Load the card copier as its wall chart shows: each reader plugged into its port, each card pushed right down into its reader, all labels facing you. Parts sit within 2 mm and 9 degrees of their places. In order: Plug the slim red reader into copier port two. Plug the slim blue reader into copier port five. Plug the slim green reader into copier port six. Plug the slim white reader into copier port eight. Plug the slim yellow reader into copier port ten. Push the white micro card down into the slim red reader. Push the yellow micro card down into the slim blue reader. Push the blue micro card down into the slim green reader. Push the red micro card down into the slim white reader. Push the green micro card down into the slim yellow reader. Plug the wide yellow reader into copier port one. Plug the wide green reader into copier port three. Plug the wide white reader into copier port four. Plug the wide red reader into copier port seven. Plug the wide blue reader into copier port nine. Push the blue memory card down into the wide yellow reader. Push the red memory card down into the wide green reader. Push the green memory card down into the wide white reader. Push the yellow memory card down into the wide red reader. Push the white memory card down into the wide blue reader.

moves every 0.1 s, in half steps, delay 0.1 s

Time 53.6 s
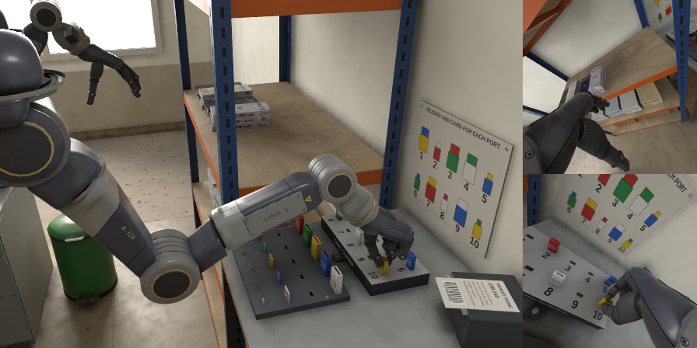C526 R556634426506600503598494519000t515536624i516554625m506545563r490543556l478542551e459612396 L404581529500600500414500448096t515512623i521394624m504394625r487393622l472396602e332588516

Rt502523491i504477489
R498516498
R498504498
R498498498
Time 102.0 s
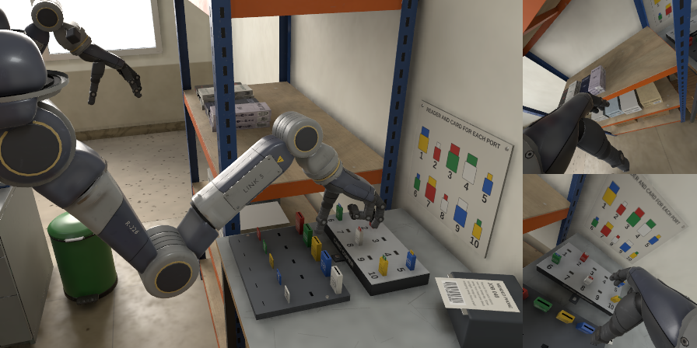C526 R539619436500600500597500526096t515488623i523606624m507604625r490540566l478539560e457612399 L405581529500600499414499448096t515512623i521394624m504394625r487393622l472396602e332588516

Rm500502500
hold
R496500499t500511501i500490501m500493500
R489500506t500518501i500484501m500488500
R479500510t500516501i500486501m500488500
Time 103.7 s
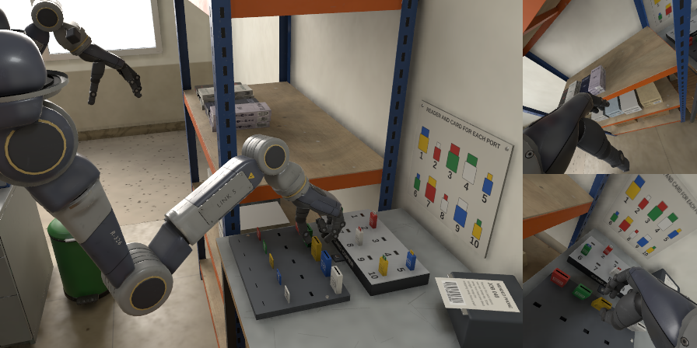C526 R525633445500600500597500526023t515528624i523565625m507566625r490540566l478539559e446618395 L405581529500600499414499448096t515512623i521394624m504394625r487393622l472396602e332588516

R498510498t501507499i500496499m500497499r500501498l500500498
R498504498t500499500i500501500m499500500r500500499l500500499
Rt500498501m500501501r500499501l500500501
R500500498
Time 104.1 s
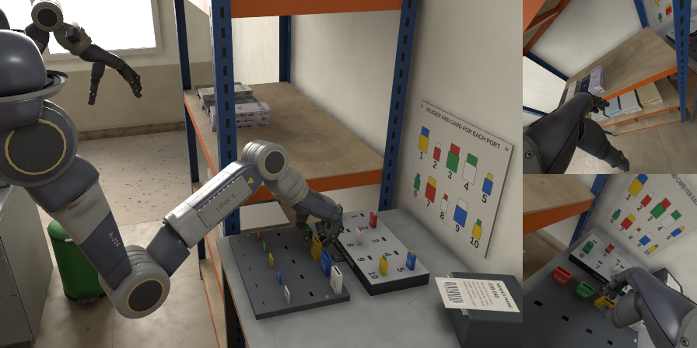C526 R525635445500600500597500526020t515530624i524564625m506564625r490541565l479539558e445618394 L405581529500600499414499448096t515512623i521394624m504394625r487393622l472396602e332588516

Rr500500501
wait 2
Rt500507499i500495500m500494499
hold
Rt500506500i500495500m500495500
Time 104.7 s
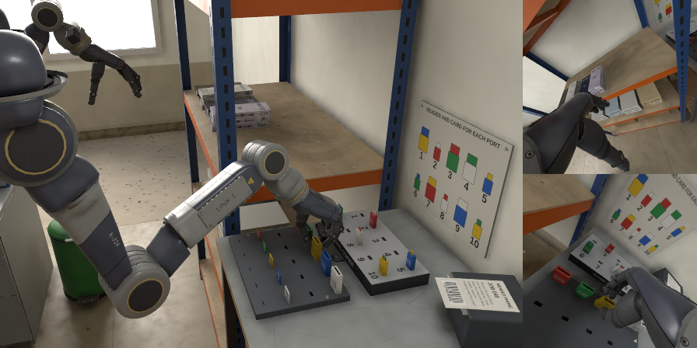C526 R525635445500600500597500526020t515529625i524564625m506564625r490540566l479539560e445618394 L405581529500600499414499448096t515512623i521394624m504394625r487393622l472396602e332588516

Rt500503500i500495500m500496500
Rt500503500i500495500m500495500
Rt500499500i500495500m500497500
Rt500505498i499498499m500499499
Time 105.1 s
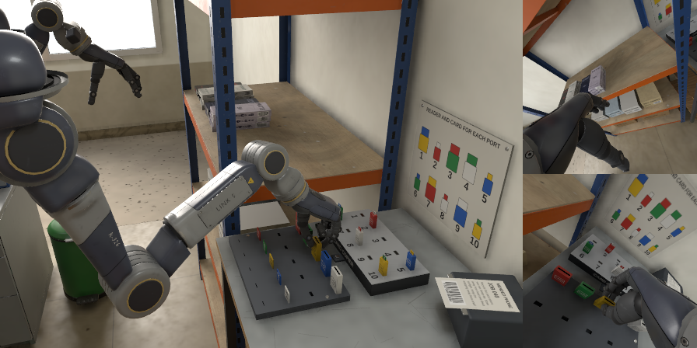C526 R525635445500600500597500526009t515534625i524558626m507558625r490540566l479539560e445618394 L405581529500600499414499448096t515512623i521394624m504394625r487393622l472396602e332588516

Rt501512496i499497498m499497498r500500497l500500498
Rt502519493i499494497m499494496
Rt502517494m499492496r500500497l501500497
R498496498i498492497r500500497
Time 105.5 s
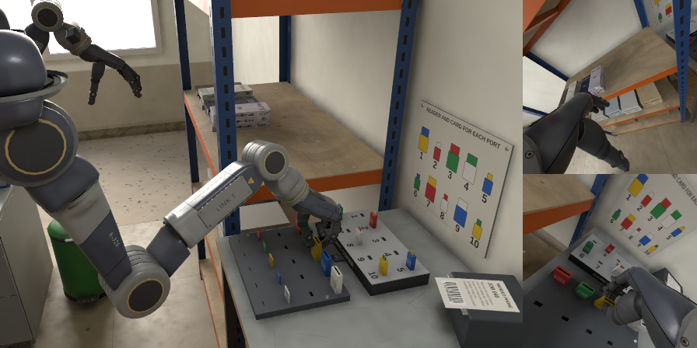C526 R525635445500600500597500526007t515536624i524558625m506558625r490540564l479539558e445618394 L405581529500600499414499448096t515512623i521394624m504394625r487393622l472396602e332588516

R498490498r500500497l501501498
R500482498r500500497l500500498
R505476503r500500497l500500498
R515470516
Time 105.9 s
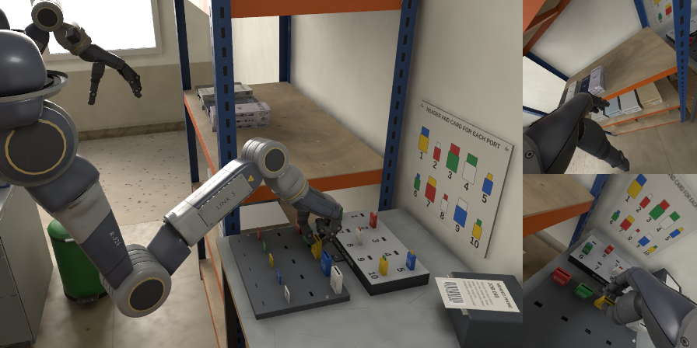C526 R525633445500600500597500526006t515536624i523558625m506557625r490540561l479540555e445618395 L405581529500600499414499448096t515512623i521394624m504394625r487393622l472396602e332588516

R531466536m500493497r500501497l500501498
R548464554500500498500
R558460564501500496500
R563460569501500496500t501515495r499501499l500501498
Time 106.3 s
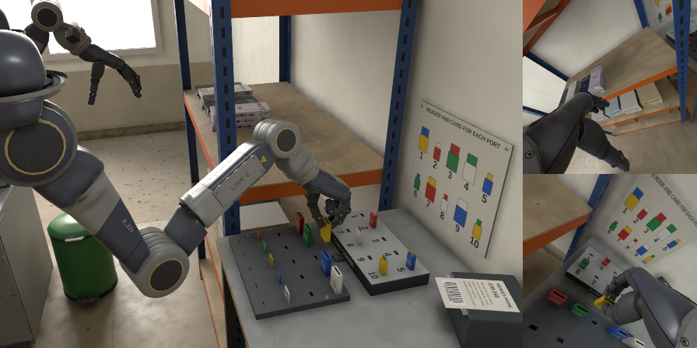C526 R532626453500600500597500526006t515536624i523558625m506557625r491541557l479541553e454613403 L405581529500600500414499448096t515512623i521394624m504394625r487393622l472396602e332588516

R564462572503500497500
R564468572503500497500
R566482574501500494500r500502499
R559504566
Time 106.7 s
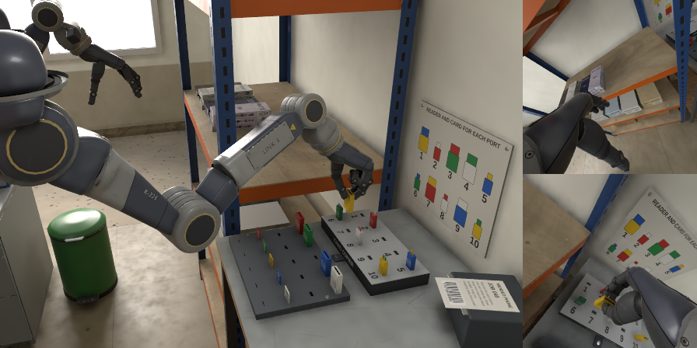C526 R547618469502600501597498526006t515536624i523558625m506557625r490542556l478542551e466599414 L405581529500600500414499448096t515512623i521394624m504394625r487393622l472396602e332588516

R540530544503502497500
R518544518
R505540503
R501528496
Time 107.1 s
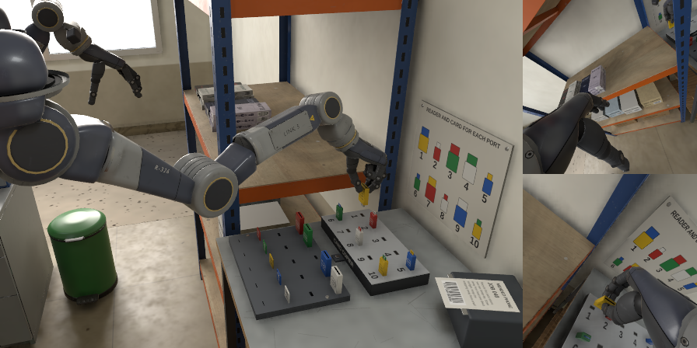C526 R556623480504600501597496525006t515536624i523558625m506557625r490543556l478542551e472588420 L405581529500600499414499448096t515512623i521394624m504394625r487393622l472396602e332588516

R499516496
R498508498
hold
hold
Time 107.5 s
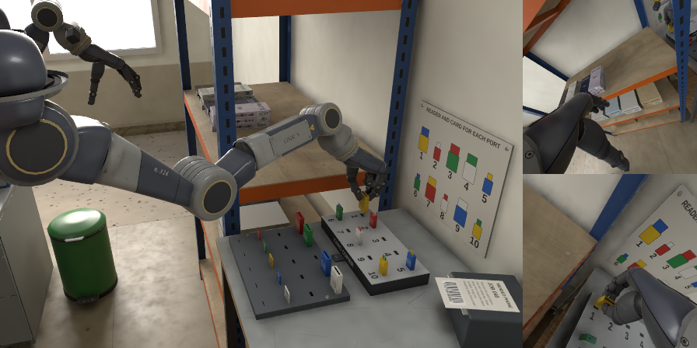C526 R556628480505600501597495525006t515536624i523558625m506557625r490543556l478542551e471589419 L405581529500600500414499448096t515512623i521394624m504394625r487393622l472396602e332588516

hold
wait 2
R498500498500498500500
R498502498500496502500
R500506498500496502500
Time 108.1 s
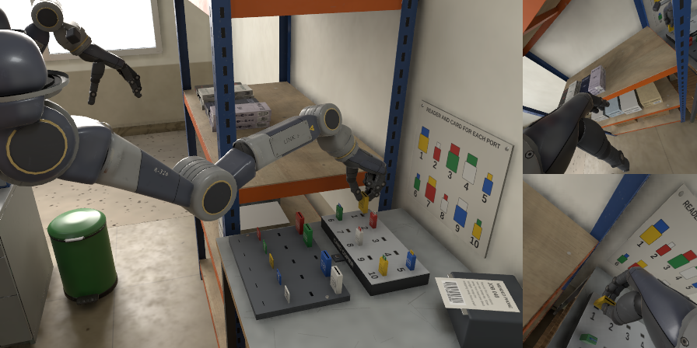C526 R556628480504600501596495526006t515536624i523558625m506557625r490543556l478542551e471589419 L405581529500600499414499448096t515512623i521394624m504394625r487393622l472396602e332588516

R501506496
R499510496
R498512498
R498508498
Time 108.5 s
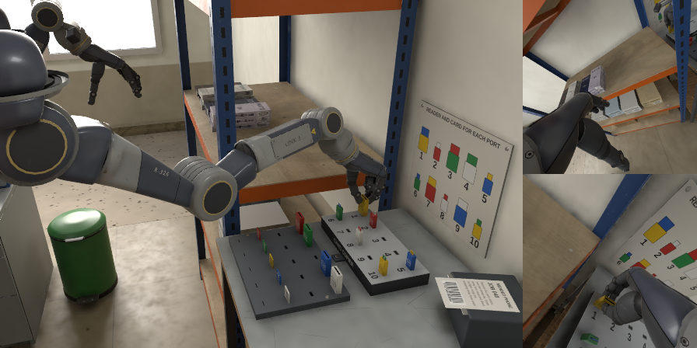C526 R556630480504600501596496527006t515536624i523558625m506557625r490543556l478542551e472589419 L405581529500600499414499448096t515512623i521394624m504394625r487393622l472396602e332588516

hold
hold
R498510498t502520492i499489496m499490495
R498518498t502521492m499489495
R499524496500500502500i498489496
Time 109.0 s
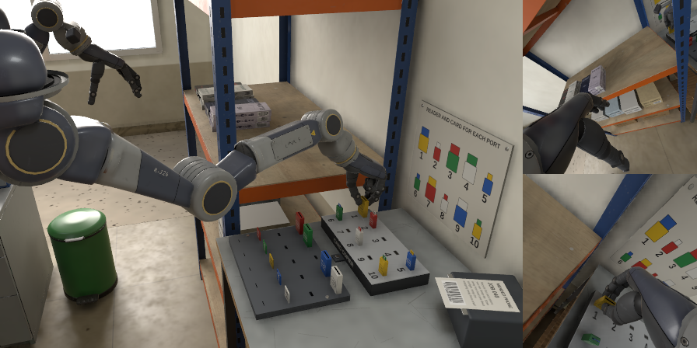C526 R556631480504600501596496527006t515536624i523557625m506557625r490543556l478542551e472589419 L405581529500600499414499448096t515512623i521394624m504394625r487393622l472396602e332588516

R499528496
R499530496
R497526493
R497516493t503523491
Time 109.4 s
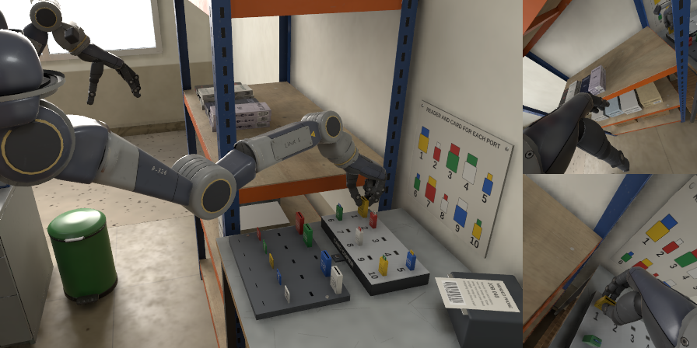C526 R557632481505600502596495527005t514536624i523556625m505556624r490543556l478542551e472589419 L404581529500600500414500448096t515512623i521394624m504394625r487393622l472396602e332588516

R497504495
R497498495
R497494495
R497492495
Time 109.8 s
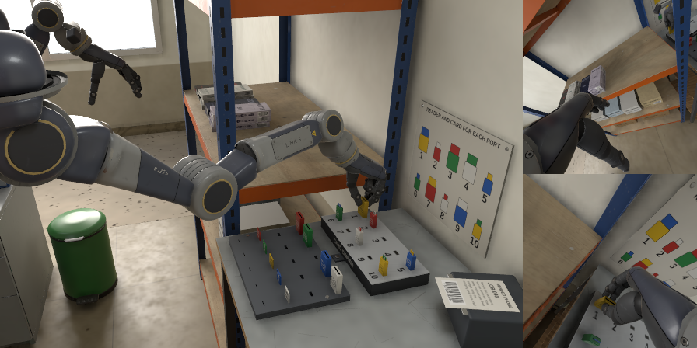C526 R557631480503600501596497527006t515536624i523557625m505556625r490543556l478542551e472589419 L405581529500600499414499448096t515512623i521394624m504394625r487393622l472396602e332588517

hold
R498494498
hold
hold
R498496498t502517494i498492497m500492496
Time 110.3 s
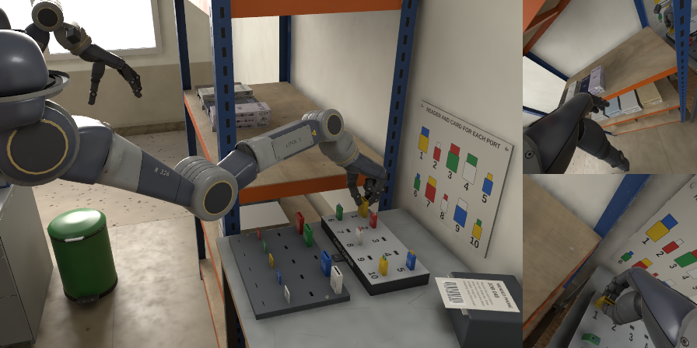C526 R556631480503600501596497527007t515536624i523557625m505557625r490543556l478542551e472589419 L405581529500600499414499448096t515512623i521394624m504394625r487393622l472396602e332588516

R498498498t501506498i499497499m500497499
Rt500499500i500501500m500501500
Rt500498500i501502500m500502500
Rt500497500i500503500m500503500
R499496496t500496500i500504500m500504500
R499492496t500495500i500505500m500505500r500498504l500499504
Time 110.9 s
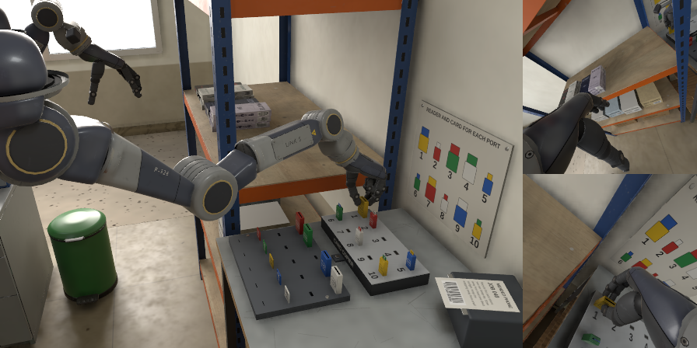C526 R556631480503600501596497527012t515533624i523560625m505560625r490543556l478542551e472589419 L405581529500600499414499448096t515512623i521394624m504394625r487393622l472396602e332588516

R499488496i500504500m500504500l500499503
R499478496m501503500r500498506l501498506
R495470495l500500503
R473472482r500500504l500500503
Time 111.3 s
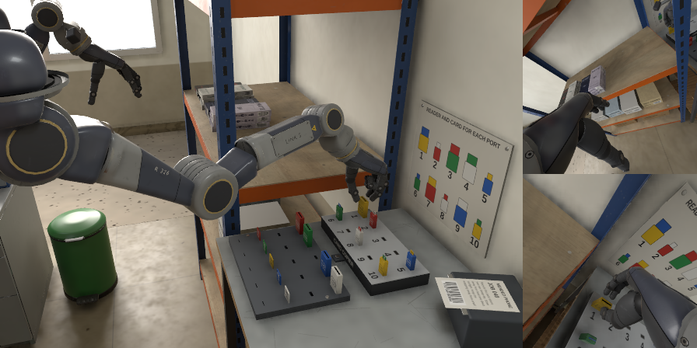C526 R556627480503600501596496527021t514529624i523565625m506565625r490541561l478540556e472589419 L405581529500600499414499448096t515512623i521394624m504394625r487393622l472396602e332588516

R450484464500500502500r500500502l500500502
R435496453r500500502
R426504447500502502500r500500502
R422510446499502504500l501500501
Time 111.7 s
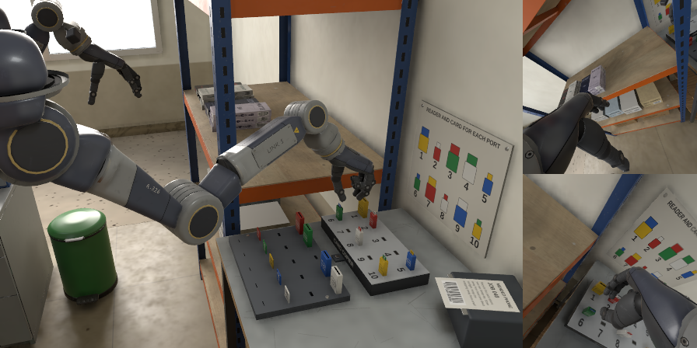C526 R545624473503600501596497527022t514528624i523565625m506565625r490541565l478540558e466598415 L405581529500600499414499448096t515512623i521394624m504394625r487393622l472396602e332588516

R422512446
R424514446497500503500
R427516449
R447526462l500499500
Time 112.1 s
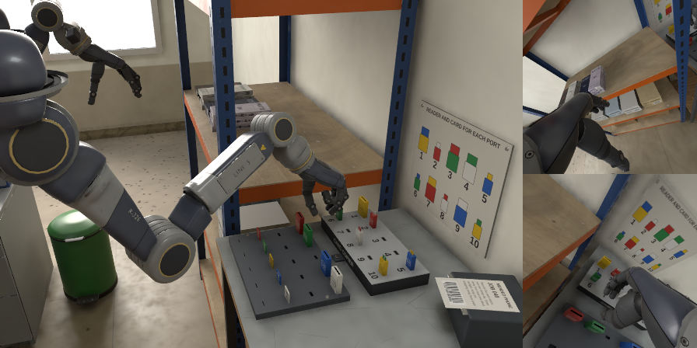C526 R528627462501600501597498526022t514528624i523565625m506565625r490541566l479540559e454611406 L405581529500600499414499448096t515512623i521394624m504394625r487393622l472396602e332588516

R468534477500502502500
R486532489
R495522495500500502500
R498514498
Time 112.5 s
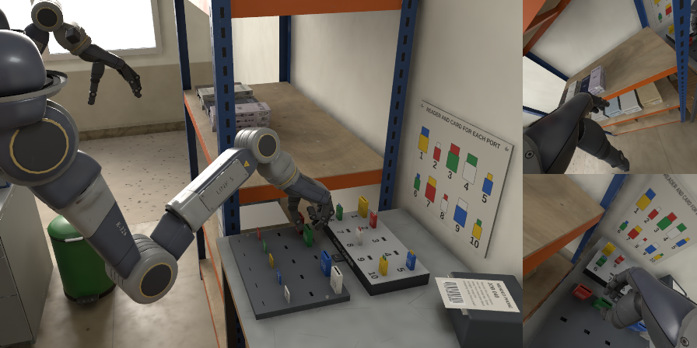C526 R522633458501600501597499525022t514528624i523565625m506565625r490541566l479539559e447616400 L405581529500600499414499448096t515512623i521394624m504394625r487393622l472396602e332588516

R498508498
hold
hold
hold
hold
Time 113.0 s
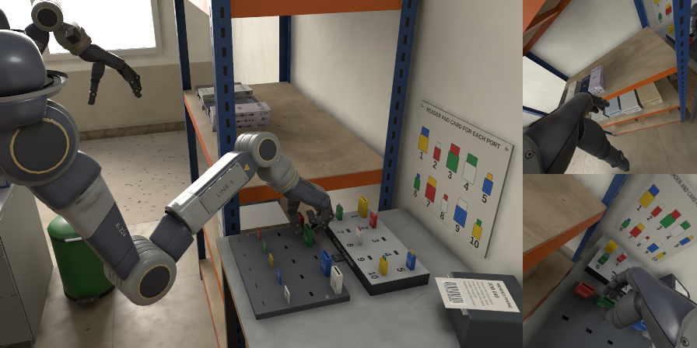C526 R522635458500600500597500526022t514528624i523565625m506565625r490541566l479539559e446616399 L405581529500600499414499448096t515512623i521394624m504394625r487393622l472396602e332588516

hold
Rt501505500i500495500m500495500
hold
Ri500495500m500495500
Rt500504500i500495500m500495500
R501500496i500495500m500495500
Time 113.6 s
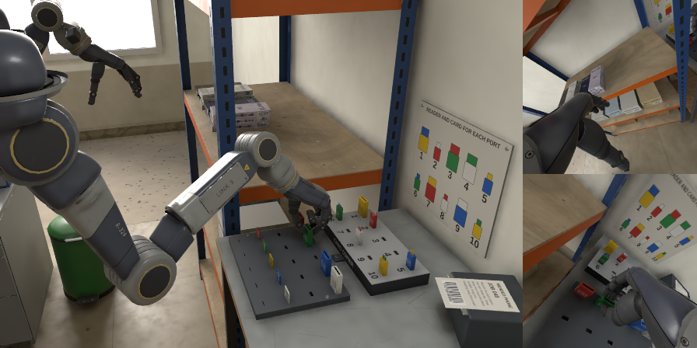C526 R522635458500600500597500526012t515533624i523559625m506560625r490541566l479539559e446616399 L405581529500600499414499448096t515512623i521394624m504394625r487393622l472396602e332588516

Rt500504500i500494500m500495500
Rt500504499i500498499m500498499
R498500498t501511497i499496498m499497498r500500498l500501498
Rt502517494i498494497m499494496r500500497l501500497
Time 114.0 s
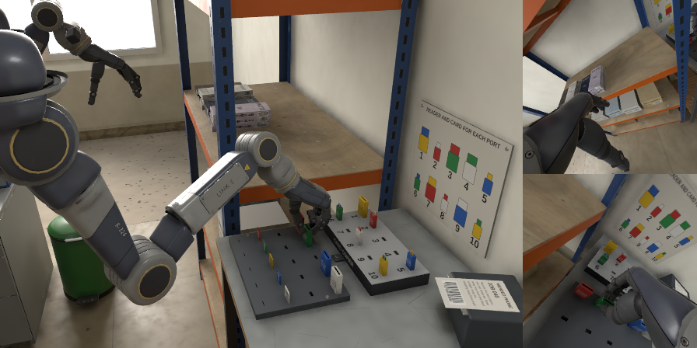C526 R522635457500600500597500526008t515534625i524557626m507557626r490541566l479539559e447616399 L405581529500600499414499448096t515512623i521394624m504394625r487393622l472396602e332588516

Rt502517494i498492497m499493496r500500497l501500497
R498496498t502517494i498490497m500491496r500500497l501501498
R498490498r500500497l501500498
R500480498r500500497l500500498
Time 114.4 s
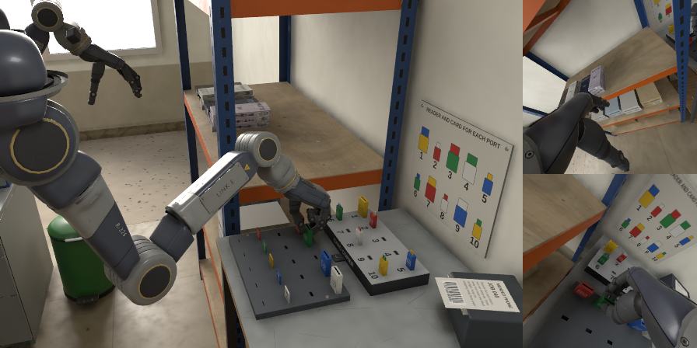C526 R522635457500600500597500526006t515536624i523557626m506557625r490541562l479540556e446616399 L405581529500600499414499448096t515512623i521394624m504394625r487393622l472396602e332588516

R503472497t501517494r500500497l500500498
R515462495
R536454496r500501497l500501498
R555452494500500498500
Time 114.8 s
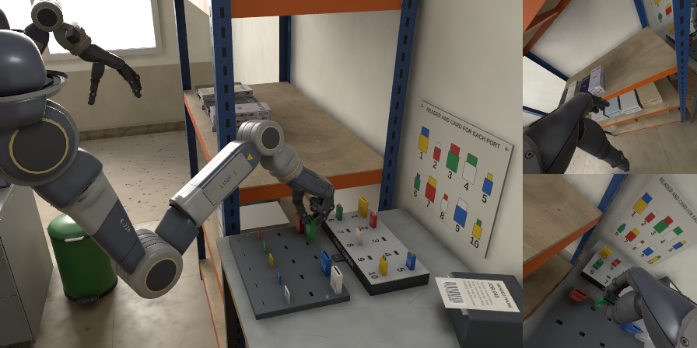C526 R524628457500600500597500526006t515536624i523556626m507557625r490540559l479540553e449615401 L405581529500600499414499448096t515512623i521394624m504394625r487393622l472396602e332588516

R569452493
R577454493500500498500r499501499l500501499
R581456493
R583460494501500496500
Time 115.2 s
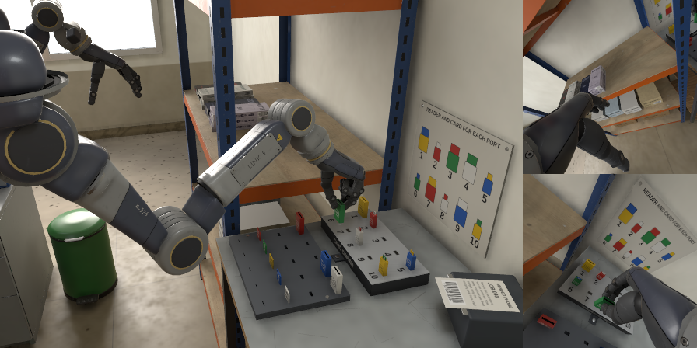C526 R540618456501600500597499526006t515536624i523556626m507557625r490542557l478541551e460607407 L405581529500600499414499448096t515512623i521394624m504394625r487393622l472396602e332588516

R584468492
R578494491501500496500
R567532492503500497500
R546554496
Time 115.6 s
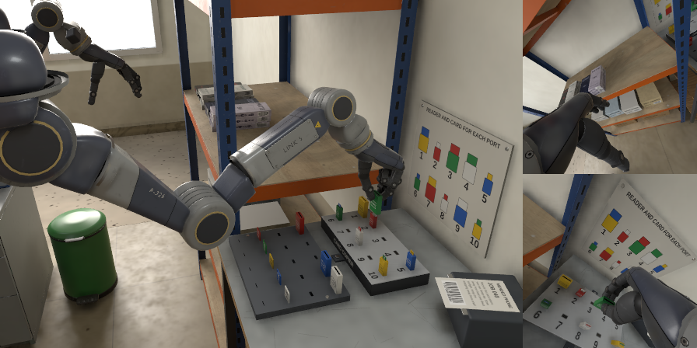C526 R558614455503600500597497526006t515536624i523556626m507557625r490542556l478541551e471597410 L405581529500600499414499448096t515512623i521394624m504394625r487393622l472396602e332588516

R521556497501500496500
R505548497
R498534498
R498518498
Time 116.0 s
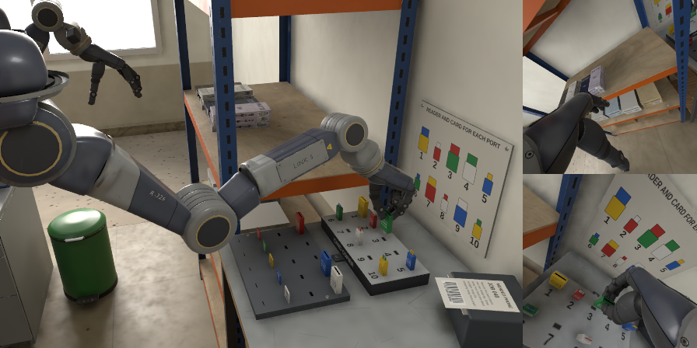C526 R563625455504600501596496526006t515536624i523556626m507557625r490542556l478541551e472597408 L405581529500600499414499448096t515512623i521394624m504394625r487393622l472396602e332588516

R497512497
R498506498
hold
hold
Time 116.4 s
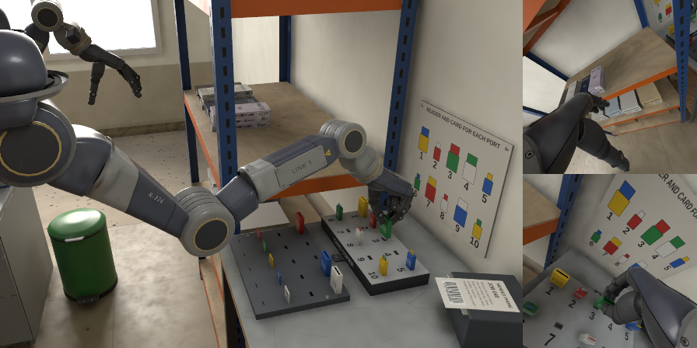C526 R563628455504600501596496526006t515536624i523556626m507557625r490542556l478541551e471599408 L405581529500600499414499448096t515512623i521394624m504394625r487393622l472396602e332588516

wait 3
R500500498503502503500
R500502498505504507500
R500504498505504505500
R498506498
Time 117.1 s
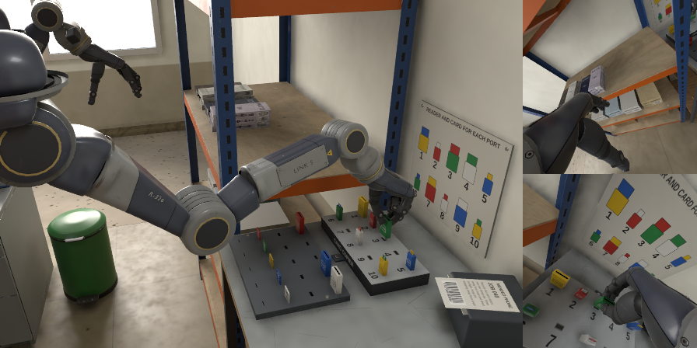C526 R563628455501600503597498524006t515536624i523556626m507557625r490542556l478541551e472598408 L405581529500600499414499448096t515512623i521394624m504394625r487393622l472396602e332588516

R499512496500500500500
R498512498
R498508498
R498502498
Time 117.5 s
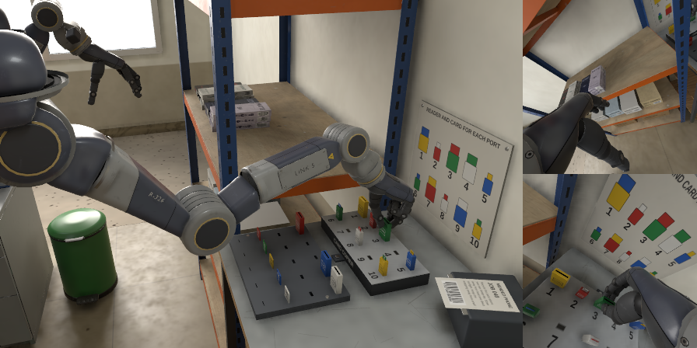C526 R563630455501600503597498524006t515536624i523556626m507557625r490542556l478541551e472598408 L405581529500600499414499448096t515512623i521394624m504394625r487393622l472396602e332588516

hold
hold
R498510498t503522491i498488495m499490495r500501499
R498518498t503523490m499489495
R498524498t503524490
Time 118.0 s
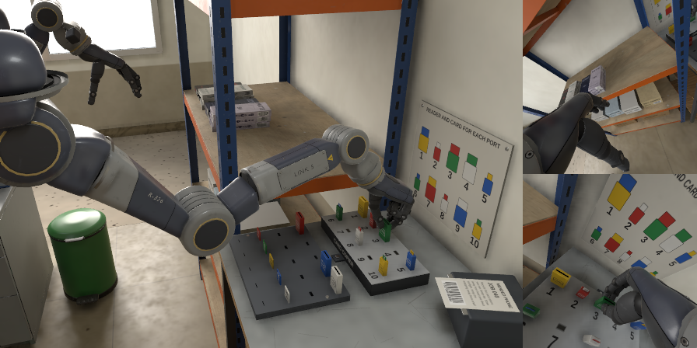C526 R563631455502600504597497524006t515536624i523556626m507556625r490542556l478541551e471598408 L405581529500600500414500448096t515512623i521394624m504394625r487393622l472396602e332588516

R498530498i498488495
R499530496
R499526496
R499516496
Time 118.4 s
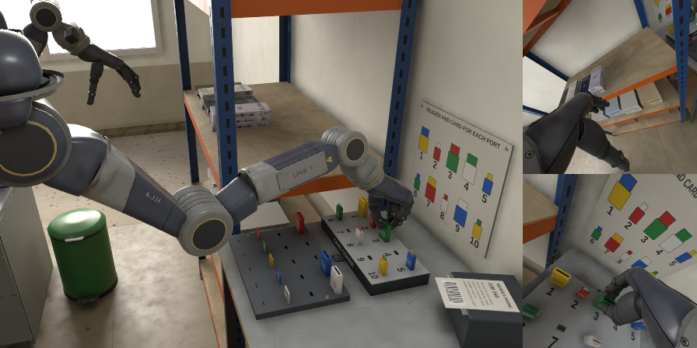C526 R563631455503600504597496524005t515536624i524555625m507556625r490543556l478541551e471598408 L404581529500600500414500448096t515512623i521394624m504394625r487393622l472396602e332588516

R499504496
R498498498
R498494498
hold
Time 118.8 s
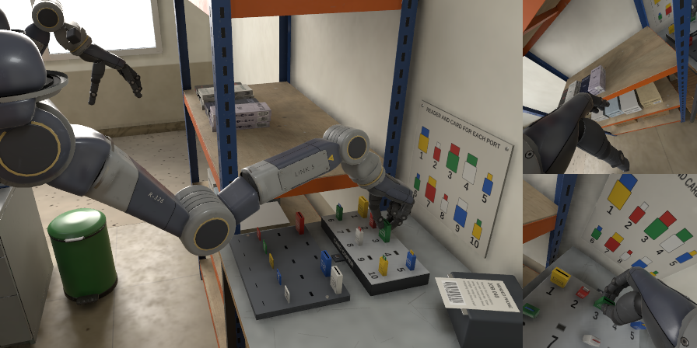C526 R563631455501600503597498524006t515535624i524555625m507556625r490543556l478541551e472598408 L405581529500600499414499448096t515512623i521394624m504394625r487393622l472396602e332588517

R498494498
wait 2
R498496498t501512496i499494498m499494497
R498498498t500501500i500500501m500499500
Rt500499500i500501500m500501500
Rt500498500i500503500m500503500
Rt500497499i500504499m500504499
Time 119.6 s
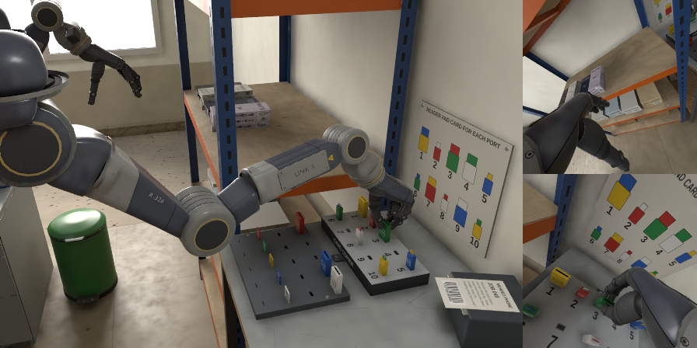C526 R563631455501600503597498524009t515534625i524557626m507557626r490543556l478541551e471598408 L405581529500600500414499448096t515512623i521394624m504394625r487393622l472396602e332588516

R498498498t500494499i500508499m500507499r500499502l500499502
R498492498t500495500m500506500r500497503l501497503
R498484498t500498500r500498506l501498505
R498474498t500500501m499501501r500499504
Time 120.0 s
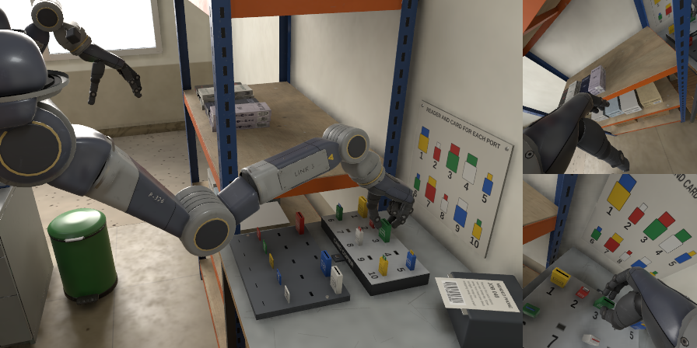C526 R563630455501600503597498524021t515528624i524564625m507564625r490541558l478540553e472598408 L405581529500600499414499448096t515512623i521394624m504394625r487393622l472396602e332588516

R493468492i499500500m499500500l500500502
R474474470r500500502l500500502
R454488447498500502500r500500502
R442498430498498502500r500500502
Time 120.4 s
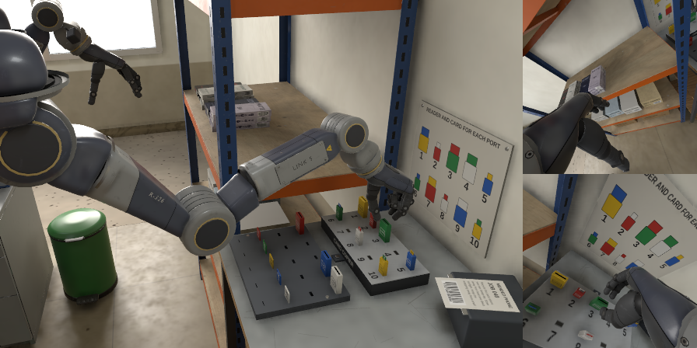C526 R561624453502600503597498524022t515528625i524566625m506565625r490540562l478539557e471600407 L405581529500600499414499448096t515512623i521394624m504394625r487393622l472396602e332588516

R435504422r500500502l501500502
R432510419498500502500r500500502
R431512421r500500502l500500501
R431514421497498503500
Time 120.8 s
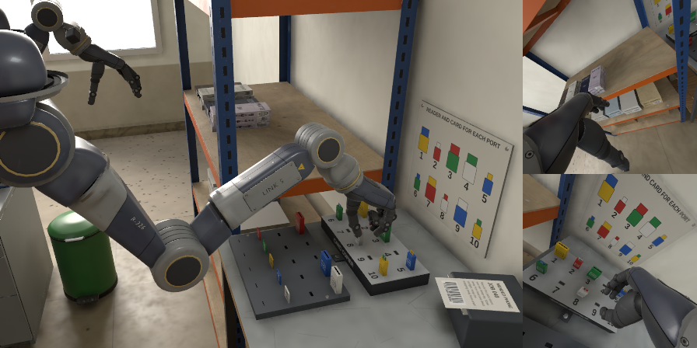C526 R547625437501600502597498524022t515528625i523565625m506565625r490540565l479539559e460611399 L405581529500600499414499448096t515512623i521394624m504394625r487393622l472396602e332588516

R435516424
R451524442
R469532463
R484532480
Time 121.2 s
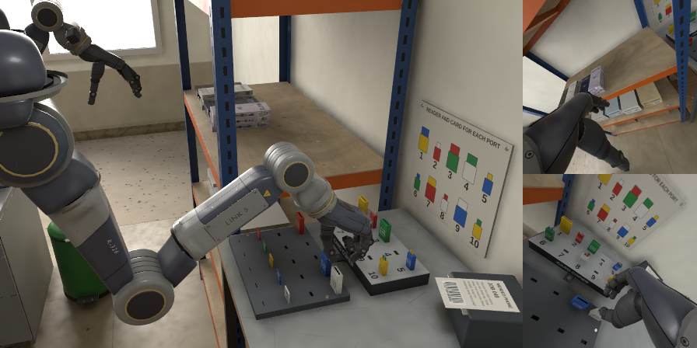C526 R533630421501600501597499525022t515528625i523565625m506565625r490540566l478539559e445619389 L405581529500600499414499448096t515512623i521394624m504394625r487393622l472396602e332588516

R495526493
R498516498
R500508498
R498504498
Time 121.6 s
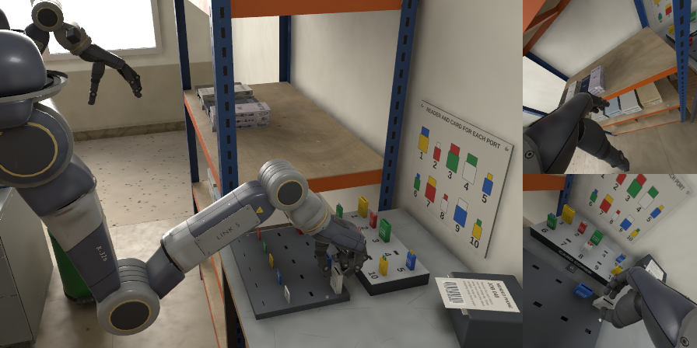C526 R532634420500600501597500525022t515528625i523565625m506565625r490540566l478539559e443620388 L405581529500600499414499448096t515512623i521394624m504394625r487393622l472396602e332588516

hold
hold
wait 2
Rt500506499i500496500m500496500
hold
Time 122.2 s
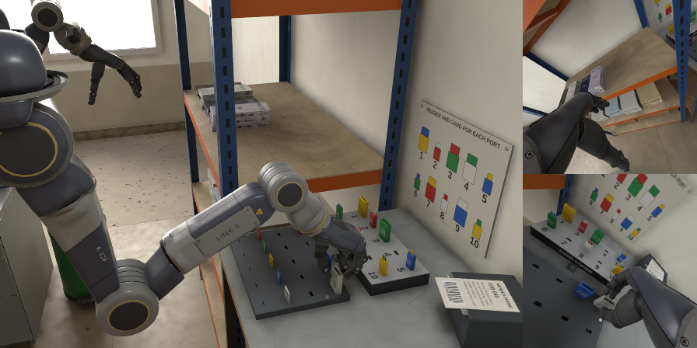C526 R532635420500600501597500525022t515529625i523565625m506565625r490540566l478539559e443620387 L405581529500600499414499448096t515512623i521394624m504394625r487393622l472396602e332588516

Rt500505500i500496500m500495500
Rt500503500i500496500m500495500
Rt500503500i500496500m500495500
Rt500504500i500496500m500495500
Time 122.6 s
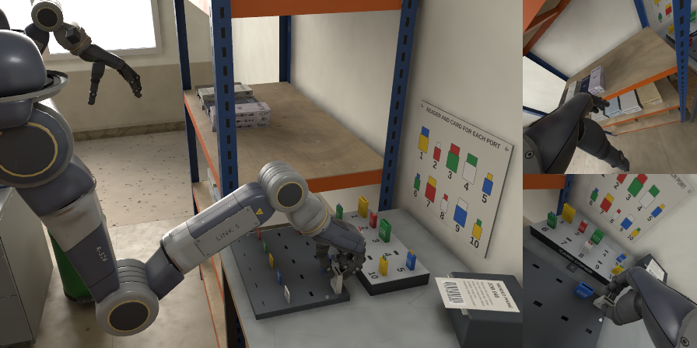C526 R532635420500600501597500525010t515534624i523560625m506559625r490540566l478539559e443620387 L405581529500600499414499448096t515512623i521394624m504394625r487393622l472396602e332588516

Rt500499500m500501500
Rt500506498m500498498r500500499
Rt501513495i499496498m500494497r500500497l501501498
Rt502518493i499494497m499491496
